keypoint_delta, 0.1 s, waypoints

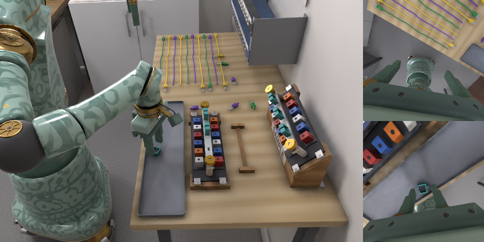R -98 584 558, 0 100 0, -41 0 -91, 39. L -184 397 1004, 0 100 0, 27 0 -96, 110. Camera 625, -3 67 75, 100 4 0

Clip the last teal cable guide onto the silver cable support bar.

R498508500503500500503500500 L500500500
